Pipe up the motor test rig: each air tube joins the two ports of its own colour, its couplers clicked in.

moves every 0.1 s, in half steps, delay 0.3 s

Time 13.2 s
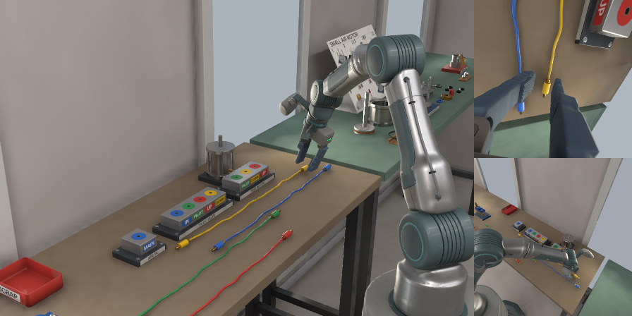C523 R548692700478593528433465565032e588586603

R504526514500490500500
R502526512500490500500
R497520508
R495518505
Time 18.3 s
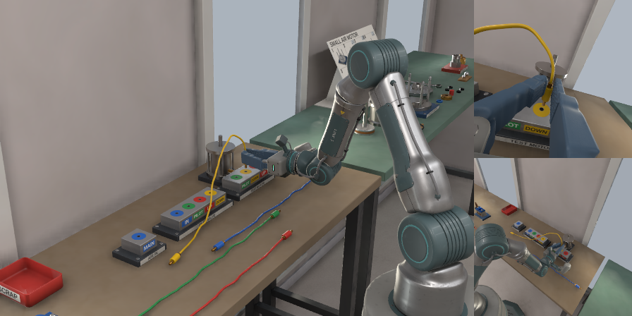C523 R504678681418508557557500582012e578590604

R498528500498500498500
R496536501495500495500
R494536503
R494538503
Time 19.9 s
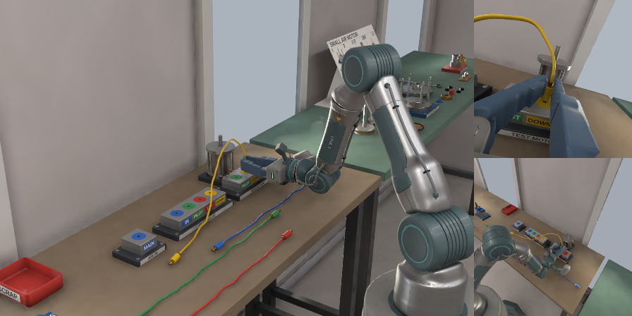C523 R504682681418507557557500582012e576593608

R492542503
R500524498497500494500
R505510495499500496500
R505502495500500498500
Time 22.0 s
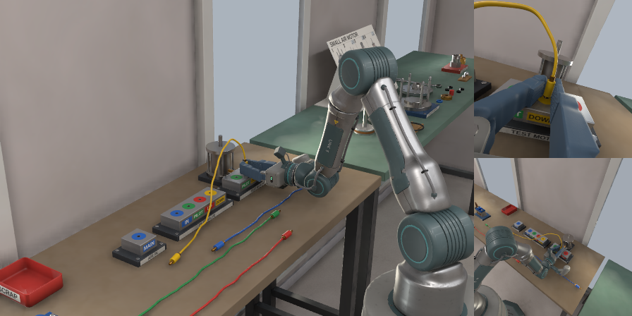C523 R503685681418508557557501582012e575594609

hold
hold
hold
R502496498
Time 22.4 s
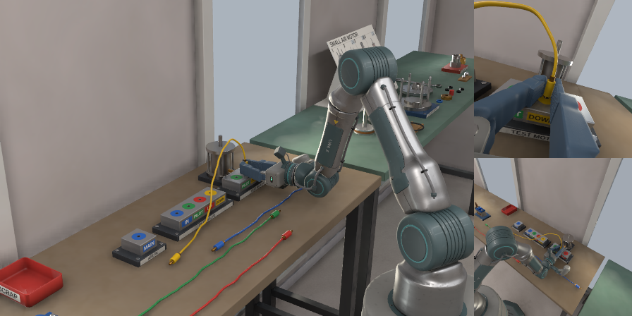C523 R503685681418507557557501582012e575594609

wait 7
R502498498500500500510
R502498498500500500508
hold
hold
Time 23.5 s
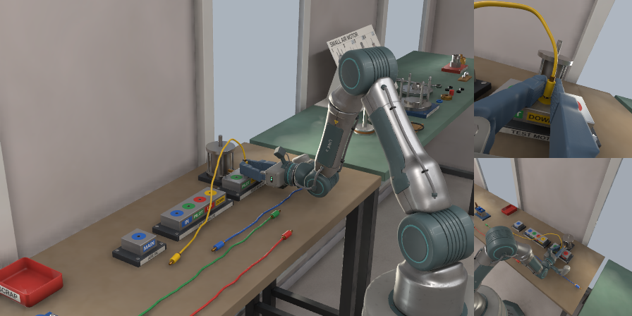C523 R503685681418507557557501582013e575594609

R500496498
R500482498502500500500
R502466500504500501500
R500456500505500503500
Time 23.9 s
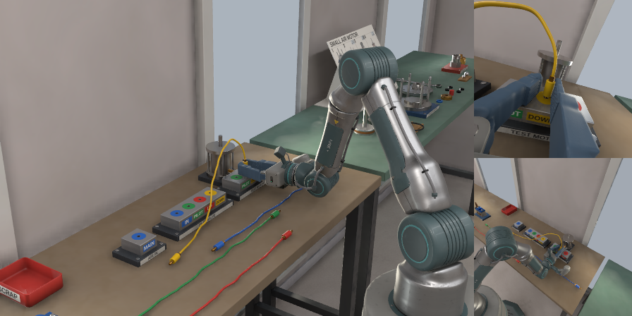C523 R503685681418508557557501582020e575594610

R496460501505500503492
R492474497
R493486493
hold
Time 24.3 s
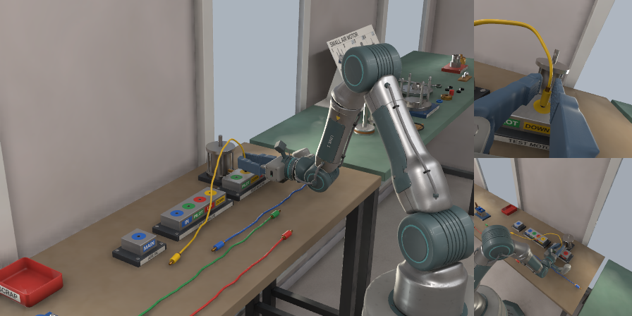C523 R503679682418505557557500582020e576591606

R499498494
R499498496500500502495
hold
hold
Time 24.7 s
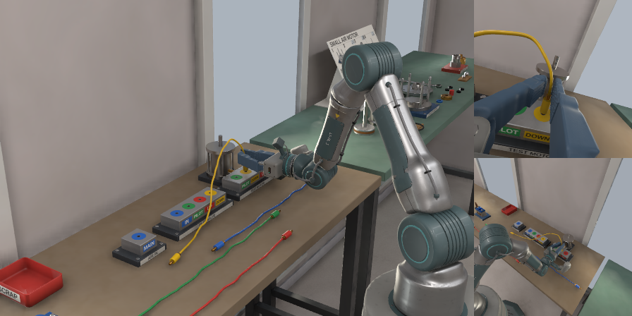C523 R502677681418504557557499582012e576591605

R499510496500498498500
R499524496497498496500
R500540498495500495500
R499550496495500493500
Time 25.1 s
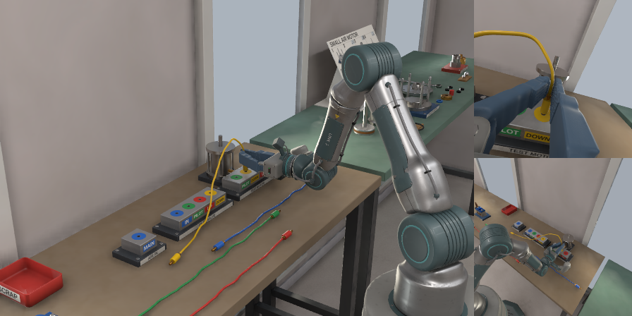C523 R502677681418504557557499582007e576591606

R501552496
R502550498
R502536498495502495500
R502520498497502496500
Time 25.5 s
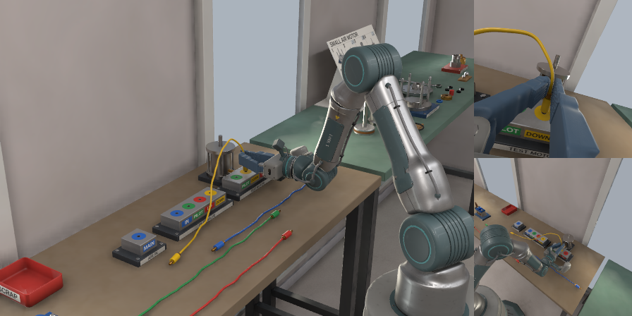C523 R501678681418504556556499583008e575592607

R501510496498500498500
R502506498500500500513
R502504500
R504504501
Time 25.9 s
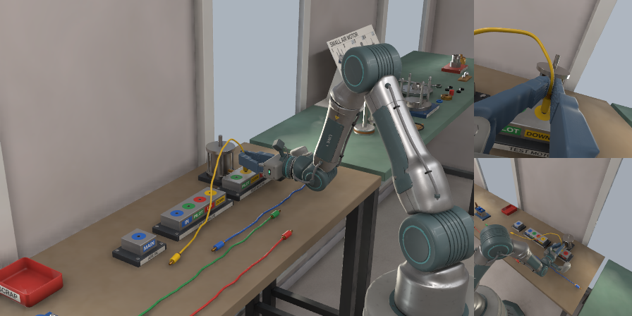C523 R502678681418504557557500582008e575592606

hold
hold
hold
hold
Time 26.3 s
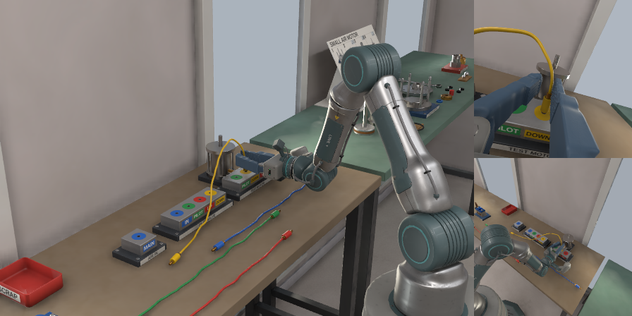C523 R502678681418503557557500582021e575592607

hold
R502502498500500498491
R499500494500500498487
hold
R499500496500500500500
R501506496
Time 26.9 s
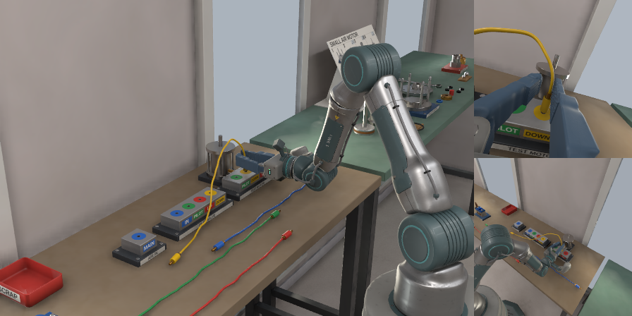C523 R502678681418504557557499582010e576592606

R502514498498500498497
R502524498497500496500
R502534498497500494500
hold
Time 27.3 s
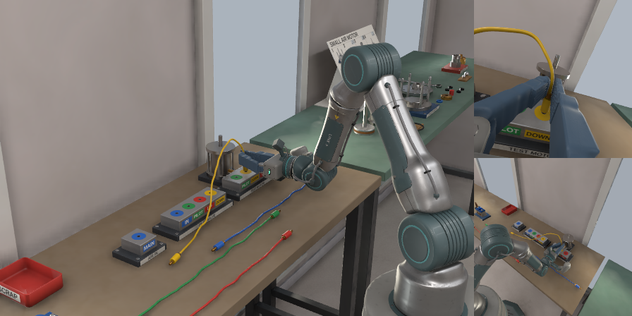C523 R502678681418504557557499582008e575592606

hold
R502540498495500495500
R502544498495500493500
hold
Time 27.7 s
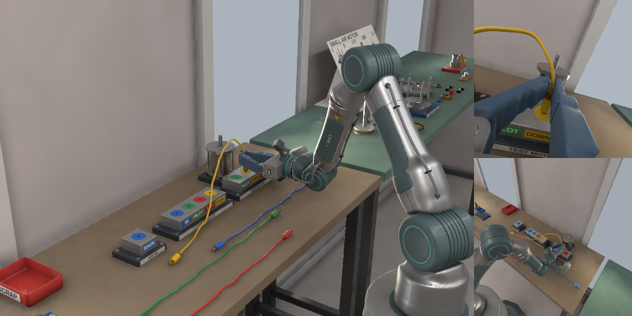C523 R501678681418503557557500582007e575592607

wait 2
R502530498497500494500
R502518498498500498500
R503510495
R505506495500500498500
hold
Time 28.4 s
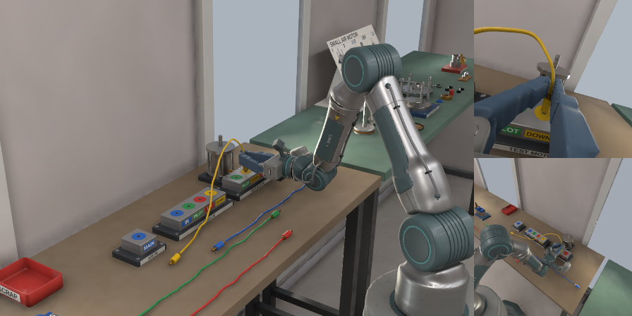C523 R501678681418504557557500582007e575592607

R507504495
hold
hold
hold
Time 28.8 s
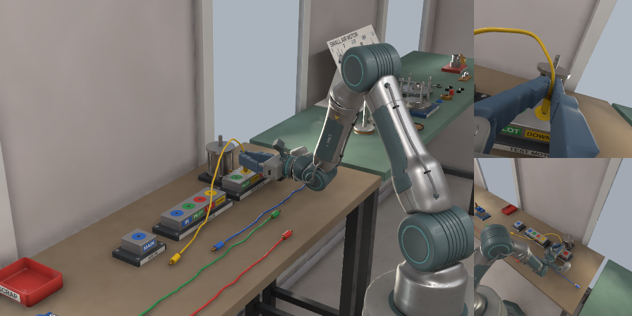C523 R501678681418504557557500582007e575592606

hold
R506500497501500504500
R508498499499500510500
R506500499
